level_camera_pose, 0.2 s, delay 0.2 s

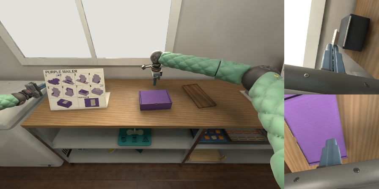R 96 497 703, 0 100 3, -6 -3 100, 0. L -765 529 742, 31 7 95, -2 100 -7, 0. Base. Head 0 40. Camera 1479, 0 65 76, 100 0 0
R524624426500600503494497600000 L309632436531507595498600493000 B500500500 E500500

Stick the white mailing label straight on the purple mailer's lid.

R524624426500600502494498600001 L305625412530511595496599489000 E501500
